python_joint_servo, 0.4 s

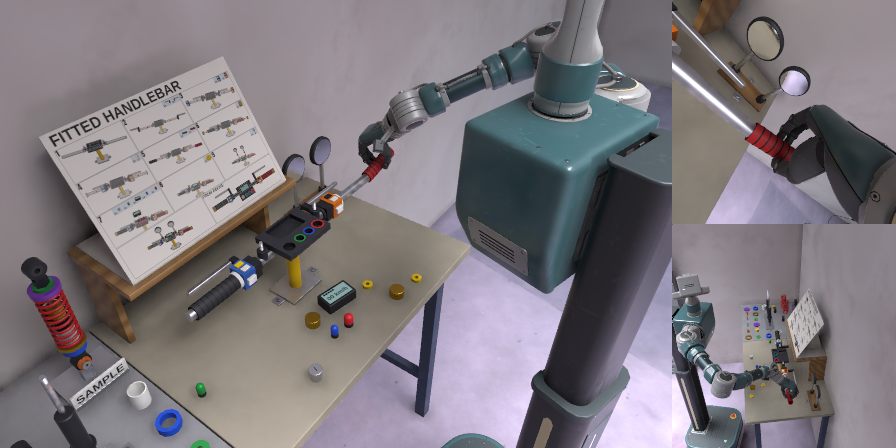R joints 86 45 -111 100 39 -55 59, 602 -167 167, 7 -27 -96, 97 26 0, 24, tips 15 27 124, 23 66 125, 6 66 125, -10 42 56, -22 42 51. Torso joints 770. Base. Camera -306 627 924, 64 -46 -62, -61 -79 -3
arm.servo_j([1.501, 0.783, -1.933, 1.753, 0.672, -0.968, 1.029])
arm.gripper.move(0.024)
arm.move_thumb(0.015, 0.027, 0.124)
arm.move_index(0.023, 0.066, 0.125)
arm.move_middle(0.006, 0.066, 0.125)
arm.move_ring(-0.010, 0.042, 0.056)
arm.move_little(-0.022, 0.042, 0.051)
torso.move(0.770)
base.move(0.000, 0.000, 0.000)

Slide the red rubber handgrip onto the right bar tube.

arm.servo_j([1.488, 0.830, -1.928, 1.714, 0.794, -0.782, 1.008])
arm.gripper.move(0.011)
arm.move_thumb(0.016, 0.038, 0.121)
arm.move_index(0.023, 0.061, 0.124)
arm.move_middle(0.006, 0.061, 0.123)
arm.move_little(-0.021, 0.041, 0.052)
torso.move(0.769)
